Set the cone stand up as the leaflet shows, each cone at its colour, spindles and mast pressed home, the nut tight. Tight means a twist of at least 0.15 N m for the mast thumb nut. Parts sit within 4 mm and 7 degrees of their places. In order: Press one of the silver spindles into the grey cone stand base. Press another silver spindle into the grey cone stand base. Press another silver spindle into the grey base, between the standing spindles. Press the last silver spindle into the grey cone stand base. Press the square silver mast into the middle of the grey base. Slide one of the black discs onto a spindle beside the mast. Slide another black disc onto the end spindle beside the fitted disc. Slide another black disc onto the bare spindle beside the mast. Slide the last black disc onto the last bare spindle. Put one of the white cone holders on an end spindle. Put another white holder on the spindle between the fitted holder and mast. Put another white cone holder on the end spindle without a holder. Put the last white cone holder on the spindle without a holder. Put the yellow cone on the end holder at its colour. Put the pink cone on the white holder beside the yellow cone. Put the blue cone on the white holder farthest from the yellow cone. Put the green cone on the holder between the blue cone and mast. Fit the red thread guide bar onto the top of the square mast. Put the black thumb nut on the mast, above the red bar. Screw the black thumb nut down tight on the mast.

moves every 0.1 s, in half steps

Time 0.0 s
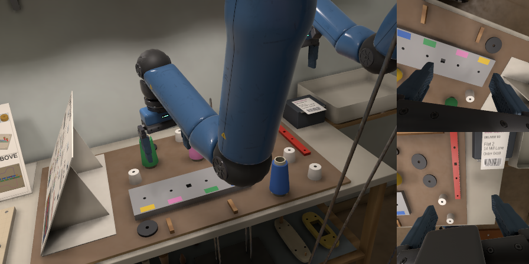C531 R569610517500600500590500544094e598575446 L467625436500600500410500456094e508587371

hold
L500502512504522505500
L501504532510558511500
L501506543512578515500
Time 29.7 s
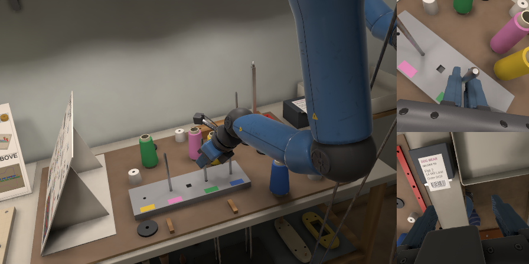C531 R610610544500600500595500530094e627575469 L486652460453577543567500574011e548585366

L501512498
hold
L500500500
hold
hold
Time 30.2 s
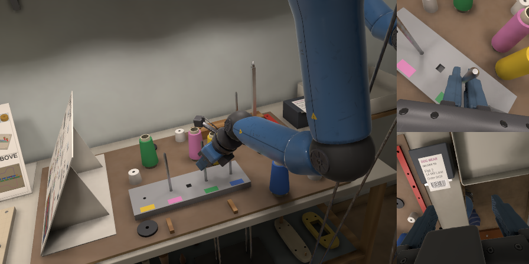C531 R610610544500600500595500530094e627575469 L486654460453577543567500574011e547585366

L500508500
L500518500
L500522500
L501520498
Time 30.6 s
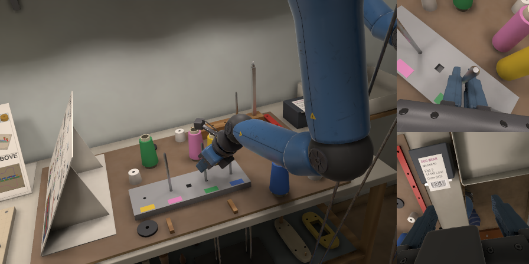C531 R610610544500600500595500530094e627575469 L485656461452576544567500574011e547585367

L502522495
L502518496
L502510496
L502500496
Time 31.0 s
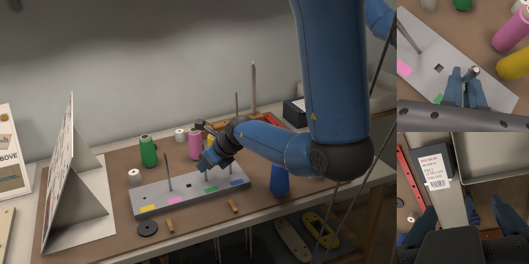C531 R610610543500600500595500530094e627575469 L486656461452576544567499574011e547585367

L502496496
hold
hold
hold
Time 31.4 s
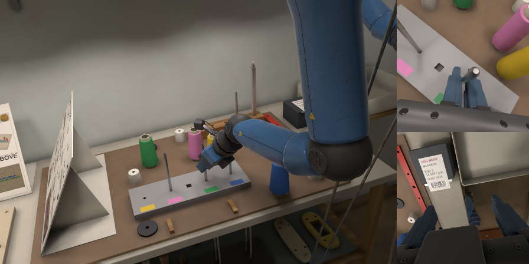C531 R610610544500600500595500530094e627575469 L486656460453577543567500574011e547585367

L501496498500500500512
hold
hold
hold
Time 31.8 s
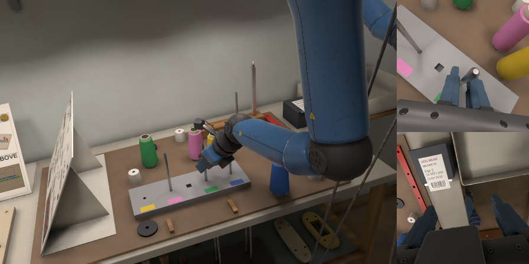C531 R610610544500600500595500530094e627575469 L486656460453577543567500574023e547585367

hold
hold
L500494500
L501466503
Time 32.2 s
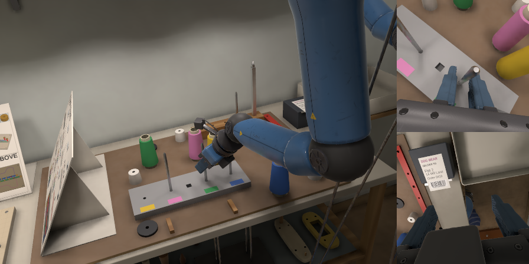C531 R610610544500600500595500530094e627575469 L486655460453577543567500574023e547585367

L502432505
L502406505
L504396506
L507404514498502499500
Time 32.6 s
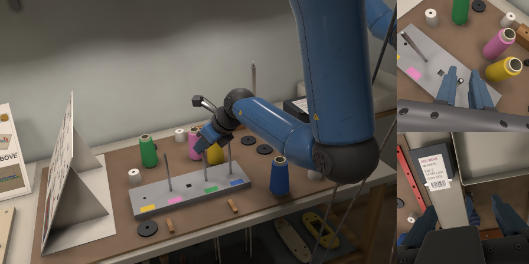C531 R610610544500600500595500530094e627575469 L486639461453577543567500574023e548584364

L510422526498504499500
L519452550499506497500
L529480572497508497500
L537498589495510496500
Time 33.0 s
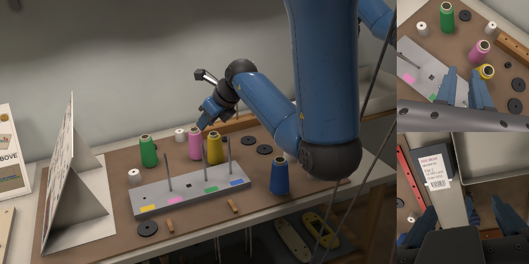C531 R610610543500600500595500530094e627575469 L491625472456578544570500571023e542587371

L542508597493512495510
L544510603493514495500
L546510604494514493500
L545510601494514493500
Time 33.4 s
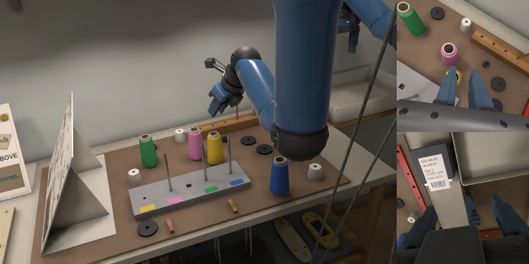C531 R610610544500600500595500530094e627575469 L500627494463582544577500564023e536589390

L545510601495514496500
L545508601495512496500
L545508601493512495500
L545510601493514495500
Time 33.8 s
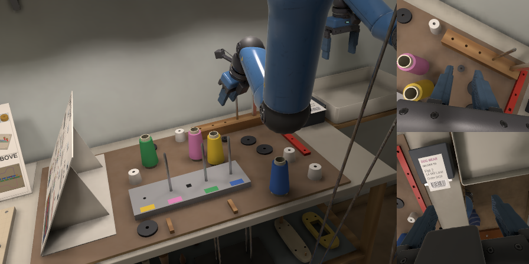C531 R610610544500600500595500530094e627575469 L510629517470585543583501556033e534586412

L543514600495514496500
L539526590495512496500
L533538574495510496500
L525552553497508497500
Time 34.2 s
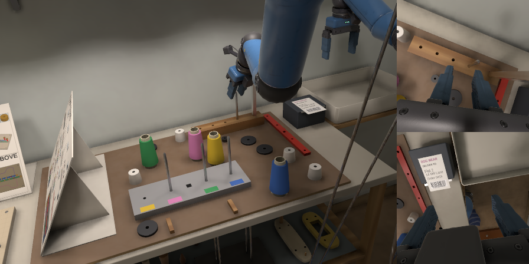C531 R610610544500600500595500530094e627575469 L519635537476588541587501549033e535578432

L516556533
L507536514501502498500
L501512503
hold
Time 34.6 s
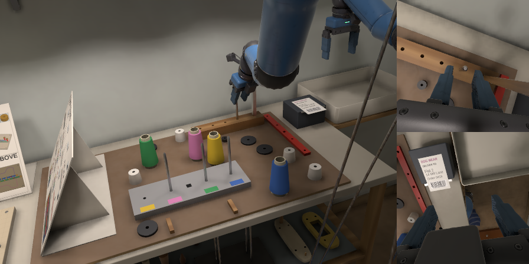C531 R610610544500600500595500530094e627575469 L521643541478588541588500547033e535575439

hold
hold
hold
hold
L499502502
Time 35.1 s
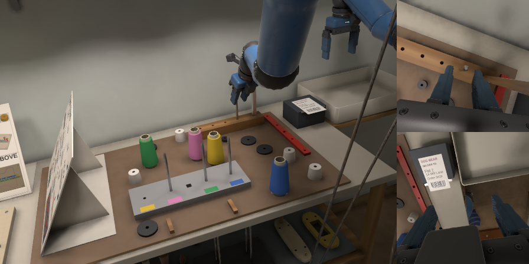C531 R610610544500600500595500530094e627575469 L521643541478588542588500547033e535575438

hold
L498498499
hold
hold
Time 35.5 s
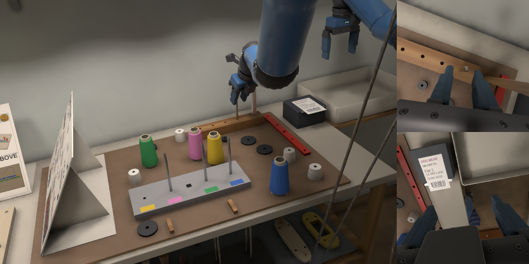C531 R610610544500600500595500530094e627575469 L521643541478588542588500547033e535575439

L498514505
L494530513
L491534516
L492532514500500500467
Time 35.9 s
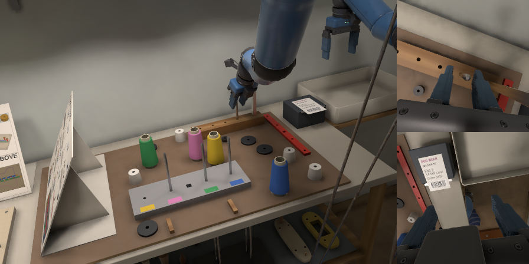C531 R610610544500600500595500530094e627575469 L519649544478588542588500547033e534572443

L495522511
L498512505
hold
hold
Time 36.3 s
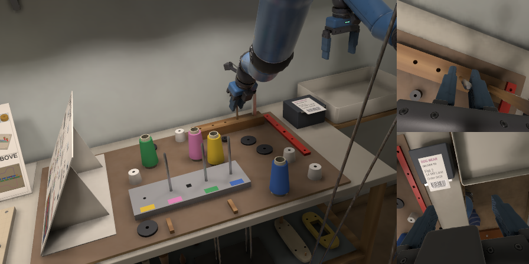C531 R610610544500600500595500530094e627575469 L519652545478588542588500547016e534569447

hold
hold
hold
hold
L500464500
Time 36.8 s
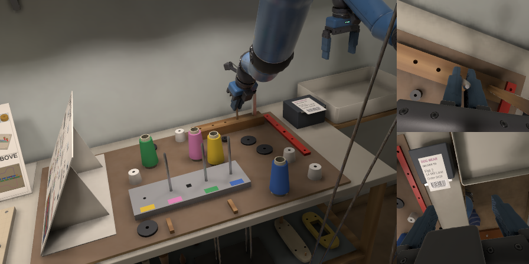C531 R610610544500600500595500530094e627575469 L519651545478588541588500547011e534569447

L498428499
L494412493500498500500
L487412481500496500500
L470430460500490500500
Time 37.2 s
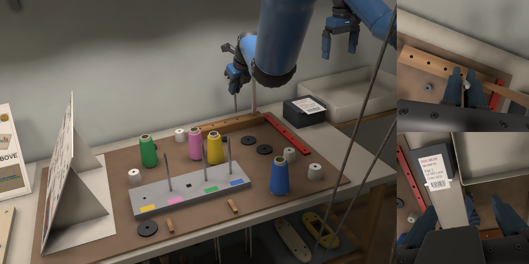C531 R610610544500600500595500530094e627575469 L517633542477588542587499549011e534574439

L452452440499484502500
L437466424499480502500
L431472415498478499500
L428476411498478499500
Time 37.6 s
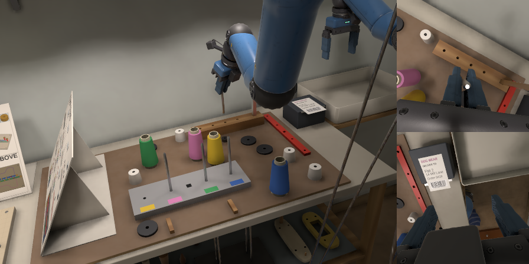C531 R610610544500600500595500530094e627575469 L503625526472588537579499561011e531581426

L429476409499478502500
L429476409499476502500
L429478409499476502500
L429482409500476500500
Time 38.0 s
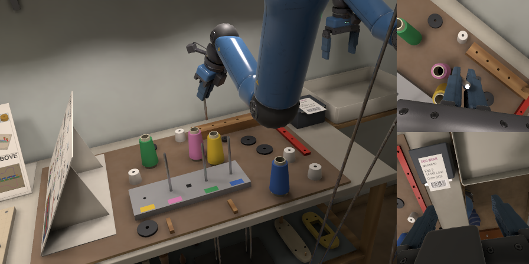C531 R610610544500600500595500530094e627575469 L488620506466588532568500573011e530586413

L429490409500476500500
L429502409497478501500
L429514409497478501500
L430524410499476502500
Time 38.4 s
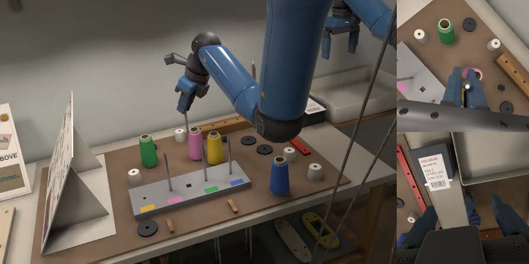C531 R610610544500600500595500530094e627575469 L473622486461588525554500584011e530588403

L432532411499478502500
L434536412500478500500
L433536414500478500500
L433536414499478502500
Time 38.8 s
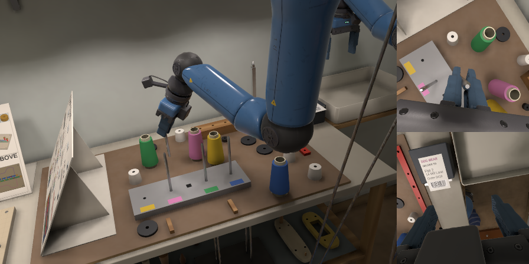C531 R610610544500600500595500530094e627575469 L458630467457588519540500592011e532589395

L436538413499478502500
L435538414499478502500
L438542418499480502500
L449546432500484500500
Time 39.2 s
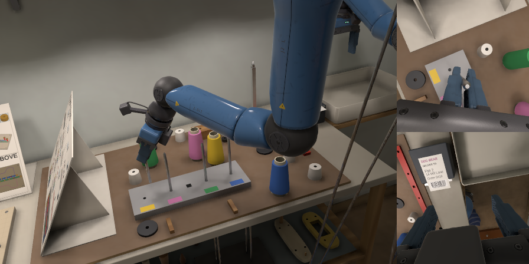C531 R610610544500600500595500530094e627575469 L444639449455588512526500597011e533589392

L465546451500488500500
L481528474499492502500
hold
L500500500
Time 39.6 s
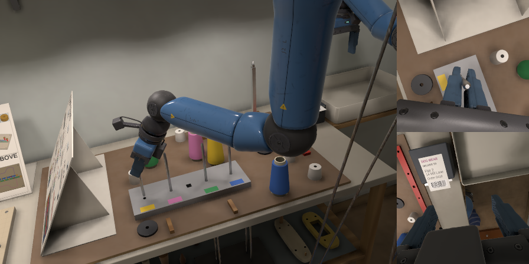C531 R610610544500600500595500530094e627575469 L441644444454588510521500598011e533589392

hold
L500500500
L500506500
L499512502
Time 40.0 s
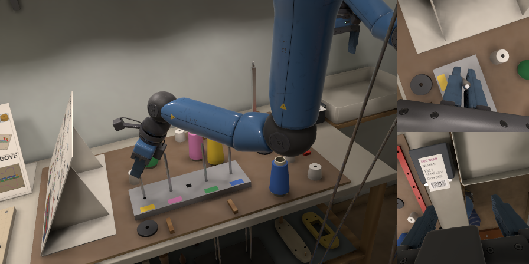C531 R610610544500600500595500530094e627575469 L441645444454588510521500598011e533589392

L499514502
L500516500
L500512500
hold
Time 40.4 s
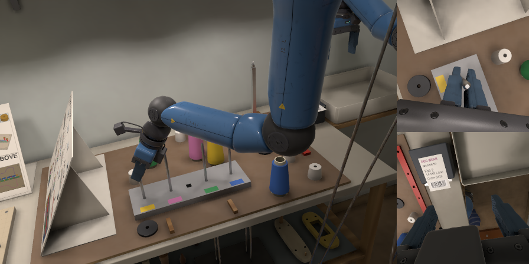C531 R610610544500600500595500530094e627575469 L441648445454588510521500598011e532589392

hold
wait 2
L502510501
L502518501
L500520500
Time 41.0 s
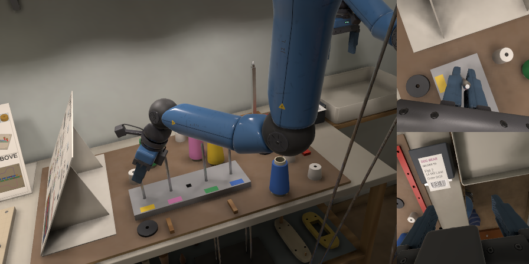C531 R610610544500600500595500530094e627575469 L441650445454588510521500598011e532589392

L501522498
L503522497
hold
L503508499
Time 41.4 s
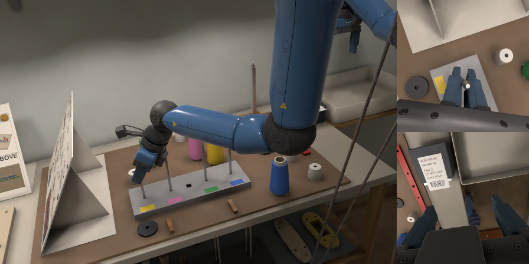C531 R610610543500600500595500530094e627575469 L440650445452587510521500598011e532589393

L503496499
L503494499
hold
hold
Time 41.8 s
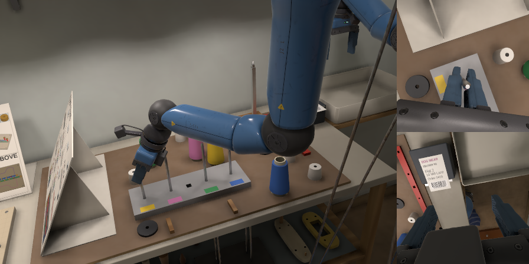C531 R609610544500600500595500530094e627575469 L441650445454588510521500598011e532589392

L500494500500500500512
hold
hold
hold
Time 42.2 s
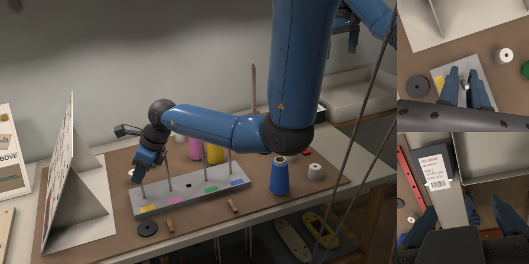C531 R610610544500600500595500530094e627575469 L440649445454588510521500598023e532589393

L503494499
L504466502
L505434504500498500500
L505412509499496497500
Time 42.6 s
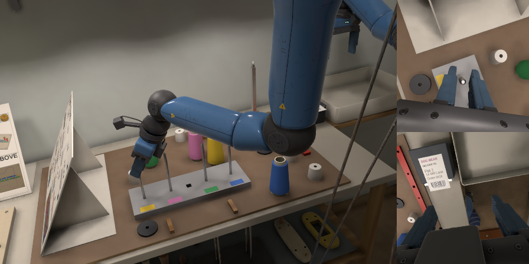C531 R610610544500600500595500530094e627575469 L441642445454588510520500598023e533589392

L507404514499492497500
L512420527500486496500
L519442541499480493500
L528464554498472490500
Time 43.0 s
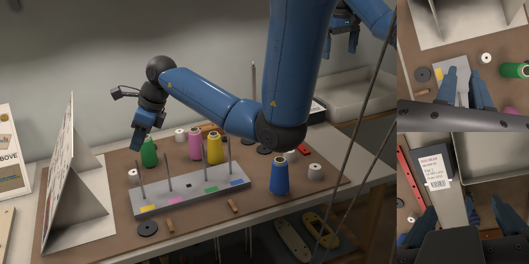C531 R610610544500600500595500530094e627575469 L444625451456590505511500599023e528588397

L534478566499466488500
L539486570501466487500
L541486571501466487500
L542486569501466487500
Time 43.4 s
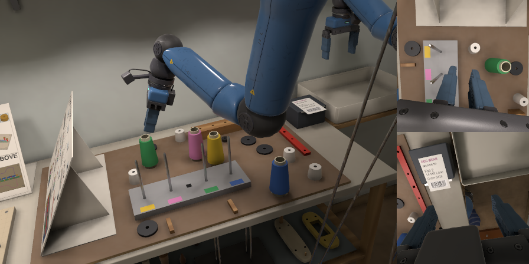C531 R610610544500600500595500530094e627575469 L452621466464593494485500599023e521586408

L544486568503464488516
L547488567505464489500
L547486567505466489500
L549486568506466487500
